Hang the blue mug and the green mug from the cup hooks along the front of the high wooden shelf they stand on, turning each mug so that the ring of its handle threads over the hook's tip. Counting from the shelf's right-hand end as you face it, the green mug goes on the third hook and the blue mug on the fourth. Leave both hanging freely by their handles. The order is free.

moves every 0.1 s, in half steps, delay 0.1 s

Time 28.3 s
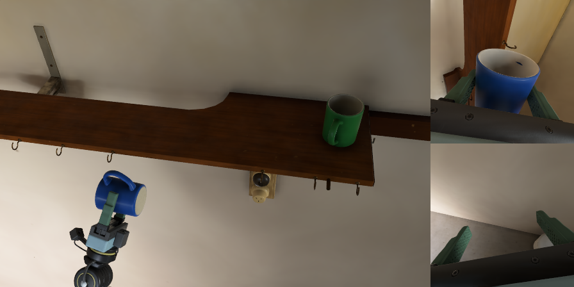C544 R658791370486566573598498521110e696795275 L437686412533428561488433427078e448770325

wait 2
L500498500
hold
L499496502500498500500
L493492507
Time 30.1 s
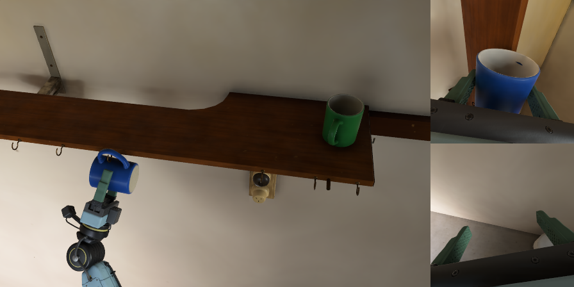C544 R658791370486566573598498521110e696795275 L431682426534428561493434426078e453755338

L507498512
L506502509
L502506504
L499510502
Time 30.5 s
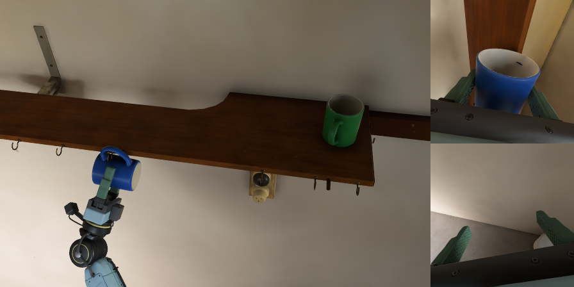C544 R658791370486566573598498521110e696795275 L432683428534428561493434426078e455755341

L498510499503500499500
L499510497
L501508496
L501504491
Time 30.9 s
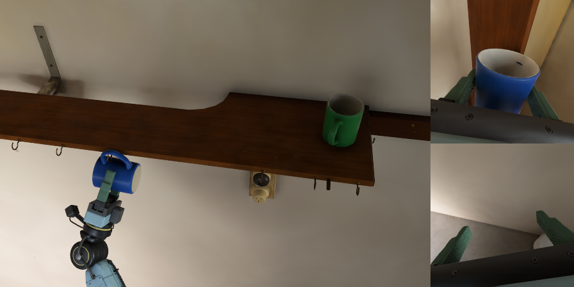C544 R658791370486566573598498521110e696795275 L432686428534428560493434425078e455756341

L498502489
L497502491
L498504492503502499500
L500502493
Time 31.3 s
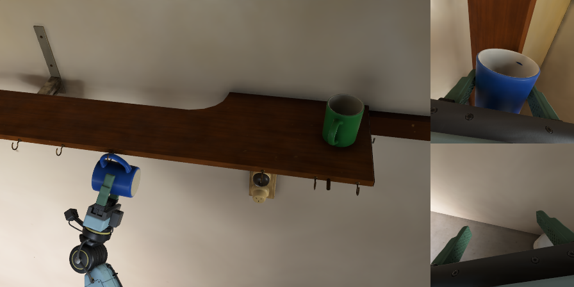C544 R658791370486566573598498521110e696795275 L432687426534428560493434425078e454758339

L499502497
L499500497
hold
hold
L501500498
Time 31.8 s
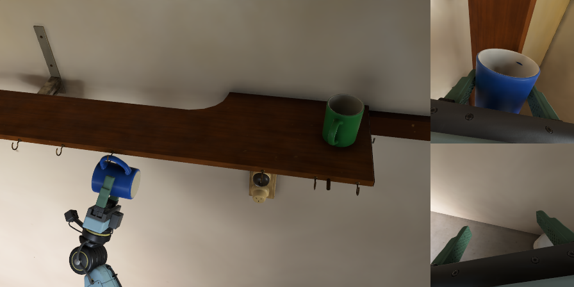C544 R658791370486566573598498521110e696795275 L432687425534427560493435425078e454758338

L499504497500498500532
hold
L499502497
hold
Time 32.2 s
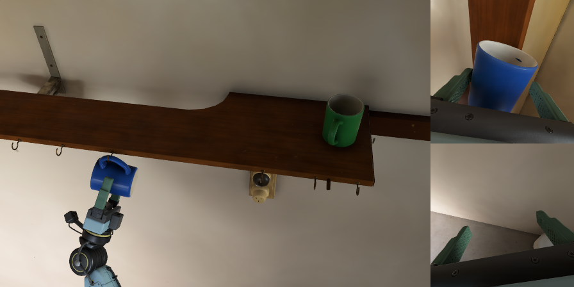C544 R658791370486566573598498521110e696795275 L431688425534427560494435424104e453759338

hold
hold
L500502500
L496508492
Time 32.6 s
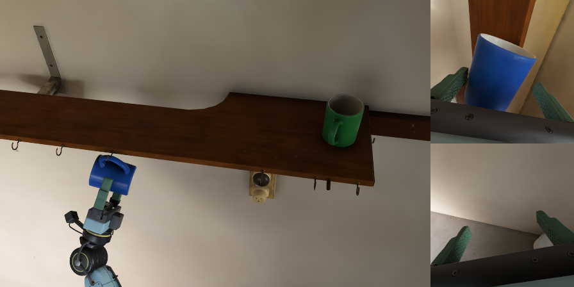C544 R658791370486566573598498521110e696795275 L432688425534427560493435424110e454759338

L492518487
L486528478
L483536472
L481540468
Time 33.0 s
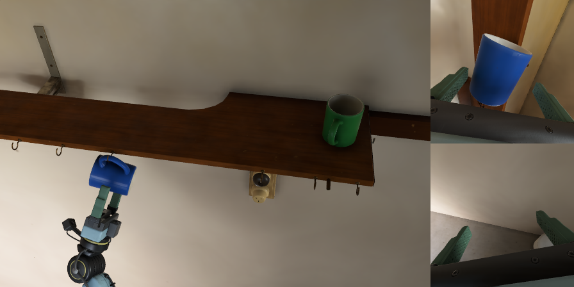C544 R658791370486566573598498521110e696795275 L429693421534427560494435425110e452762335

L481538468
L486530474501502498500
L491520482
L496510492500500500500
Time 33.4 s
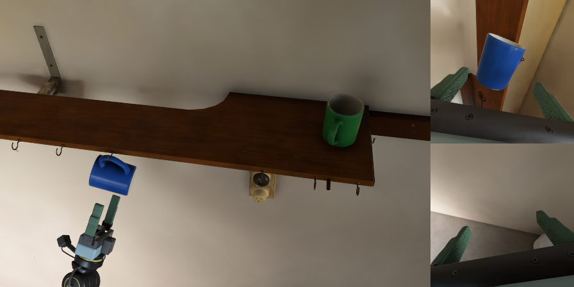C544 R658791370486566573598498521110e696795275 L426700415534427560493435424110e450769329

hold
hold
hold
L500502500
hold
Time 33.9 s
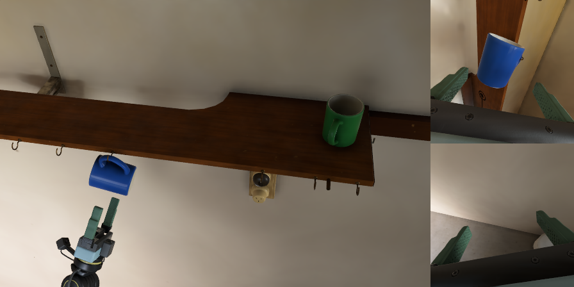C544 R658791370486566573598498521110e696795275 L426700415534427560493435424110e450770328

L507502500499502504500
L516502501496506509500
L528502502493508517500
L538502501493510524500
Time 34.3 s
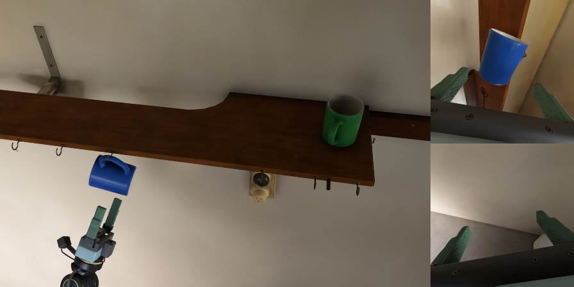C544 R658791370486566573598498521110e696795275 L428701415539430560494433426110e449769327

L544502499491514528500
L548500496490516529500
L549498495490514532500
L549494492490512532500
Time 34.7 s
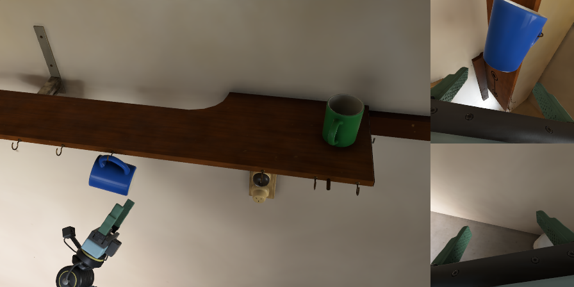C544 R658791370486566573598498521110e696795275 L438701415559445559502428431110e447762327

L549488488489512531500
L550482483489512534500
L551474481491508535500
L555464479491504535500
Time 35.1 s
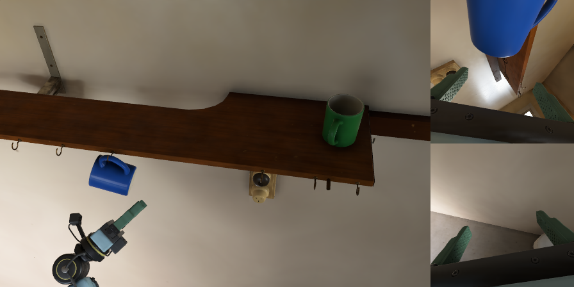C544 R658791370486566573598498521110e696795275 L450698412575466557515425436110e445753326

L562452476494500534500
L566444474498496535500
L569438477501492534500
L572436479502488533500
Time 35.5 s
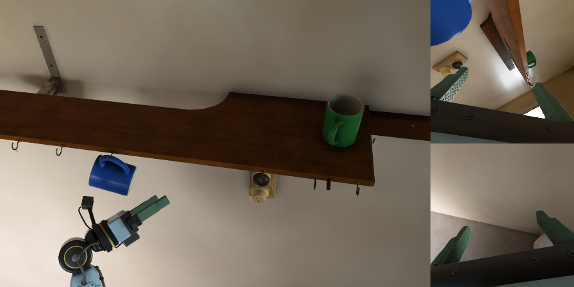C544 R658791370486566573598498521110e696795275 L463687407580490559536429439110e445745326

L576436481504484529500
L578438485507484529500
L582442490508484527500
L584446497508482524500
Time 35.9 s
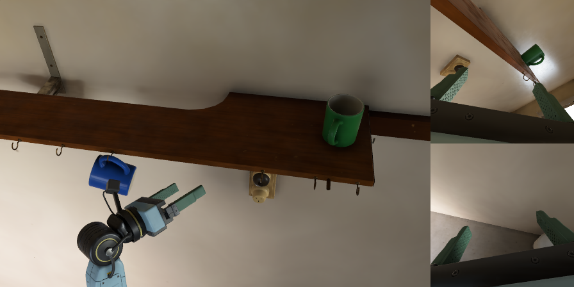C544 R658791370486566574598498521110e696795275 L480674403573505568557442442110e448738331

L587452500506482523500
L588454502507482522500
L590456505508482520500
L590460510508480520500
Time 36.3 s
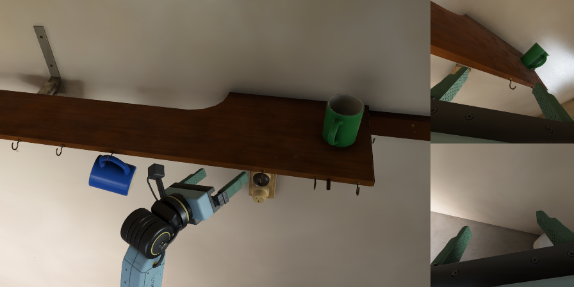C544 R658791370486566573598498521110e696795275 L500663403561513578574456449110e455728340

L590464513508480520500
L591466515508482520500
L593470519507482519500
L593474524507480519500
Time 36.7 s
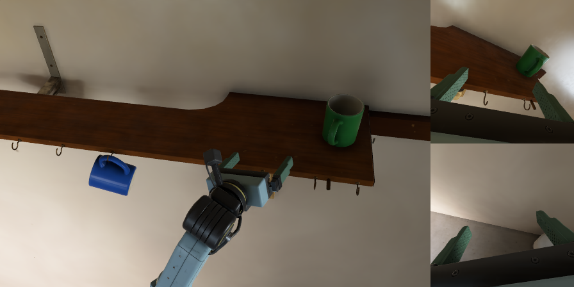C544 R658791370486566573598498521110e696795275 L520655407547517586586471459110e468716347

L591478525507480519500
L592480528508480517500
L590484532508480517500
L589486533508480517500
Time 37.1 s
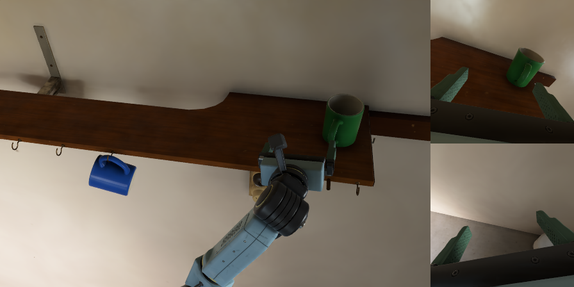C544 R658791370486566573598498521110e696795275 L541651413531519593595485472110e484705352

L584488533508482517500
L575492529509484516500
L553494521508488510500
L533496515506492506500
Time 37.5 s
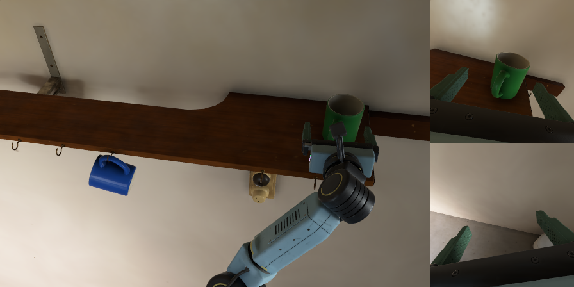C544 R658791370486566573598498521110e696795275 L559649420516517597599498484110e503697353

L516498508503496502500
hold
hold
hold
L502500511
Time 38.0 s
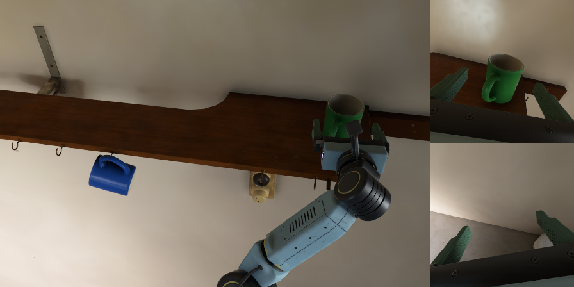C544 R658791370486566573598498521110e696795275 L562648422513515598599500487110e508695353

L507502526
L509504540
L511506548
L512506549
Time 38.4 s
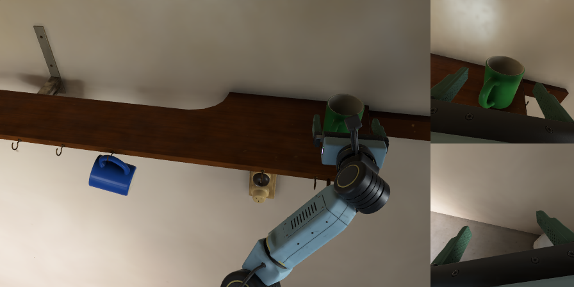C544 R658791370486566573598498521110e696795275 L563649427513516598599500487110e511696353

L510504546
L509502537
L505502528
L502500516
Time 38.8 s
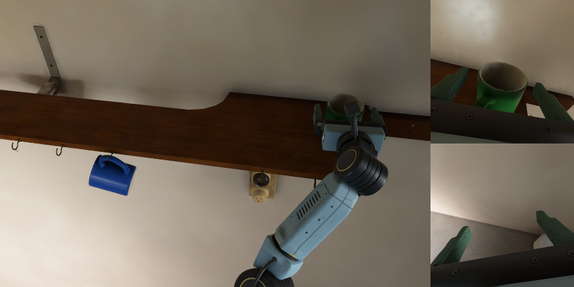C544 R658791370486566573598498521110e696795275 L566650438513516598599500487110e519696353

L501500506
hold
L501500498500500500460
L500500500500500500460
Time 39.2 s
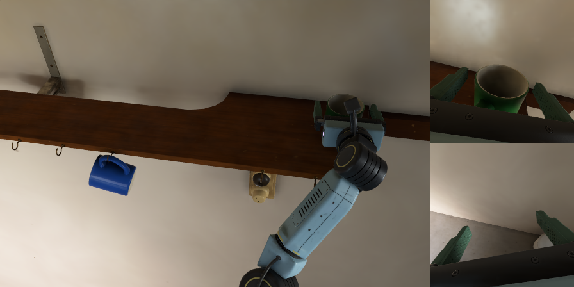C544 R658791370486566573598498521110e696795275 L566650439513516598599500487110e519696353

L500500500500500500460
L498500499500500500460
L501500498500500500490
L501500498500500500490
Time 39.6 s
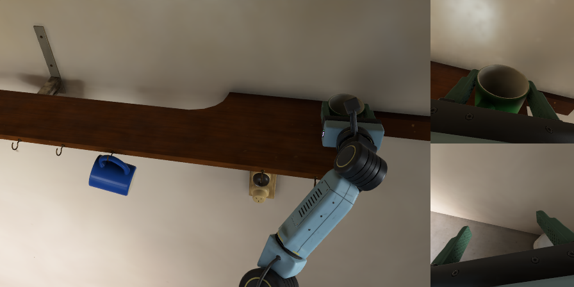C544 R658791370486566573598498521110e696795275 L566650439513516598599500487077e519696353

L501500498500502500490
hold
hold
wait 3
L499490497500502500500
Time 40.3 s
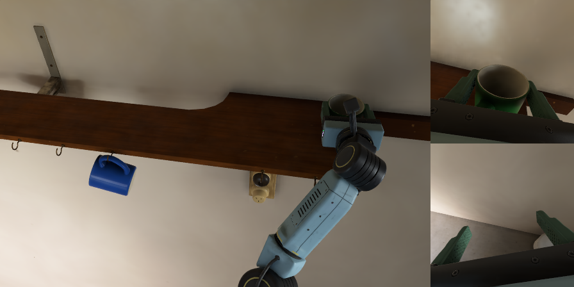C544 R658791370486566573598498521110e696795275 L566650439514515598599499486077e519696354

L496484495500508500500
L491486489500516500500
L483496486500524500500
L481498482500530500500
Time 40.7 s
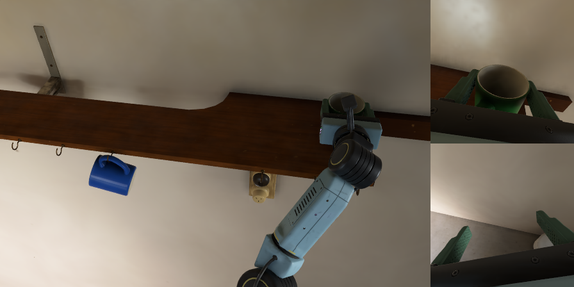C544 R658791370486566573598498521110e696795275 L565648438520516597598499480077e517696353

L481498482498534499500
L483500479497536501500
L484500477499534502500
L481500478500534500500
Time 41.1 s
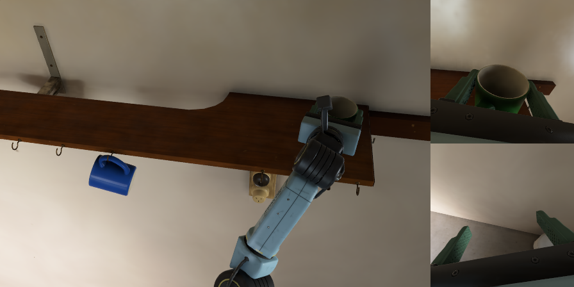C544 R658791370486566573598498521110e696795275 L561648434543516589590499456077e506700355

L480500479500536500500
L480500479500536500500
L480500479500534500500
L482498476500534500500
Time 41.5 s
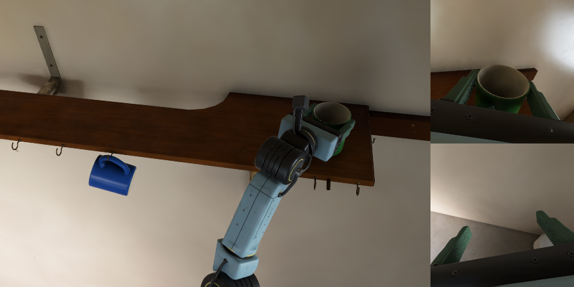C544 R658791370486566573598498521110e696795275 L556648429565516574575499434077e500703356

L480498477500534500500
L481498478500532500500
L483498479500528500500
L488498485500522500500
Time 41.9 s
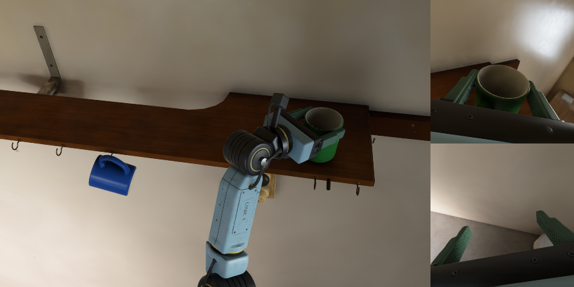C544 R658791370486566573598498521110e696795275 L552648424582516555556499417077e499703356

L492500490500516500500
L497508493
L499514497500502500532
L499512502
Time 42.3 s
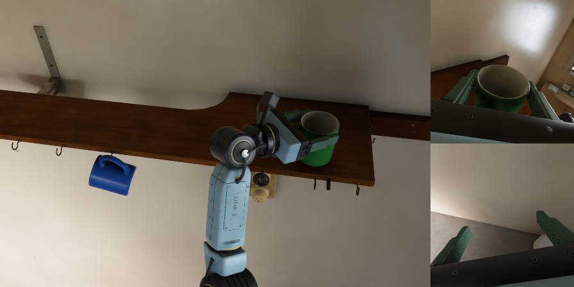C544 R658791370486566573598498521110e696795275 L550649421588515545545500411077e499702355

hold
hold
hold
hold
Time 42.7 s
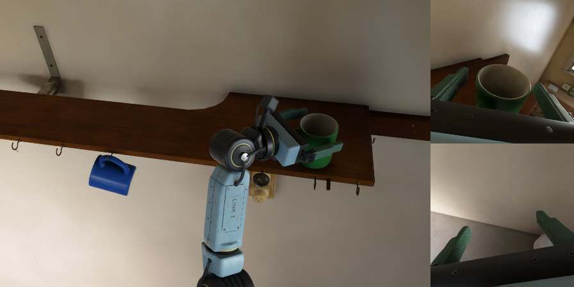C544 R658791370486566573598498521110e696795275 L550650421588515545545500411109e498704356

hold
hold
hold
L486498493
L467494485
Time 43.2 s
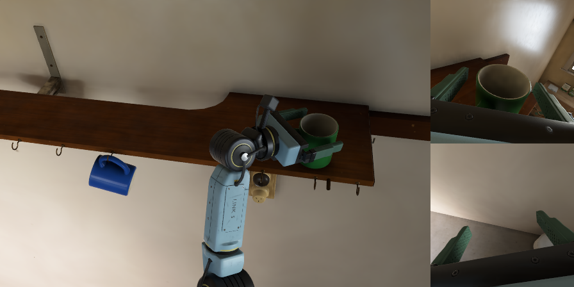C544 R658791370486566573598498521110e696795275 L550650421588515545545500411109e498704356

L445490475497498501500
L433488467497494501500
L449488473495482504500
L476490486492470509500
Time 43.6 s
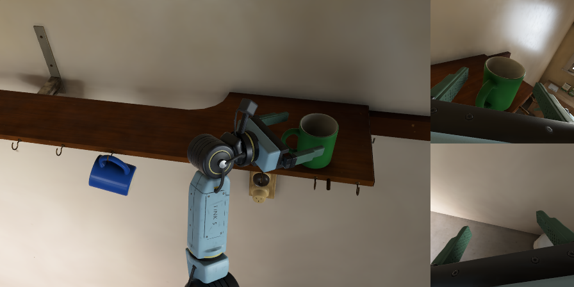C544 R658791370486566573598498521110e696795274 L536648415585518550551498414109e489704353

L500488490490466508500
L509484490491464506500
L511484491493464507500
L514484490494464506500
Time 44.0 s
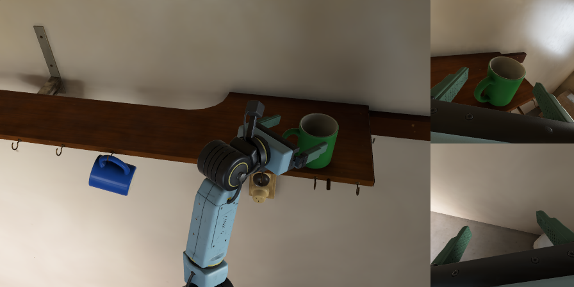C544 R658791370486566573598498521110e696795275 L537645413570525567570496428109e488701351

L518486491495464504500
L523488491497464505500
L523488494498464503500
L523490494498464503500
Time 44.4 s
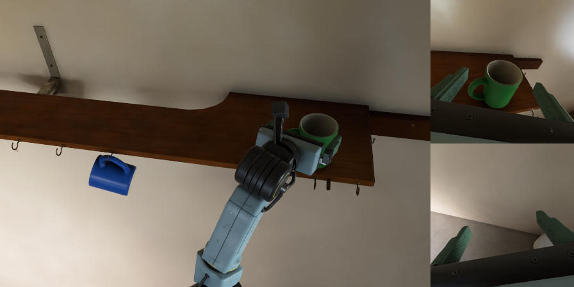C544 R658791370486566573598498521110e696795275 L542642411548531582587496450109e492694347

L521494495498464503500
L521494495501462503500
L519496496502462504500
L522498496502464504500
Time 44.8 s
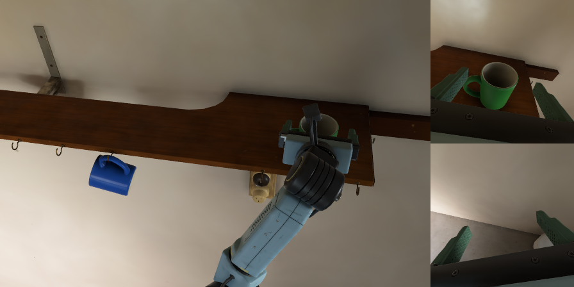C544 R658791370486566573598498521110e696795275 L547641410523532592597498476109e500688344

L522502496503464502500
L521504495503464502500
L519506496503464502500
L519510496506464502500
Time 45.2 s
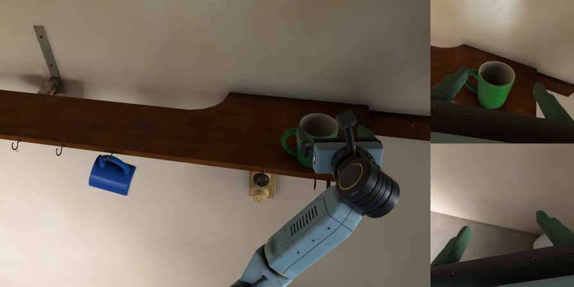C544 R658791370486566573598498521110e696795275 L551641409496531595600500504109e510684342

L519514496506464502500
L518518498505464503500
L517522500505464503500e552492484
L516524498506464502500e549490480
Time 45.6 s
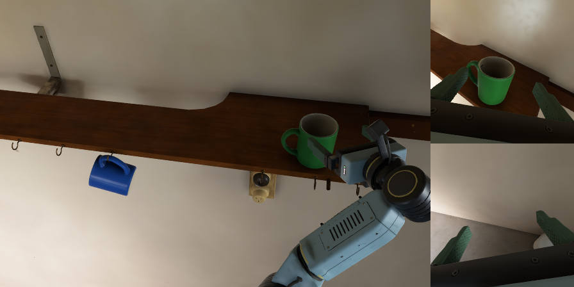C544 R658791370486566573598498521110e696795275 L556645409470528591595502531109e522682340

L508524498506464502500e551498486
L503528499506466502500e549504492
L497528501506468502500e541508496
L493526500506470502500e534508499
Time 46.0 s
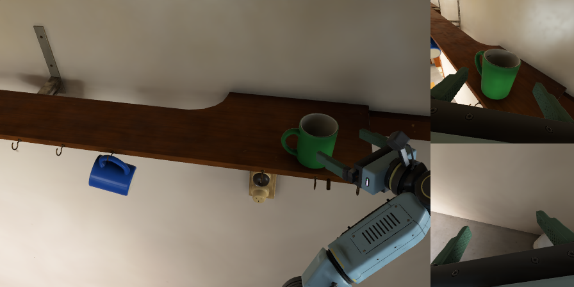C544 R658791370486566573598498521110e696795275 L558651409446523581583501556109e533682337

L490520500504476501500e524506500
L493512500502486501500e517504500
L496506499500494500500
hold
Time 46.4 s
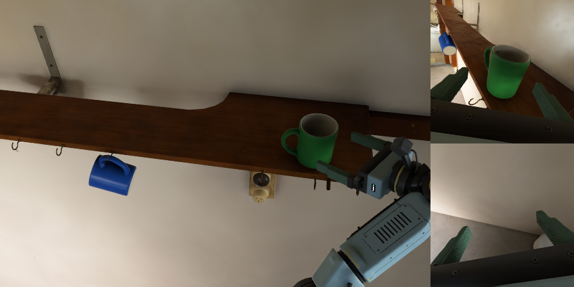C544 R658791370486566573598498521110e696795274 L556655410434521572574500568109e538683337

hold
hold
L499506512
L496510524500504500500
L486514534
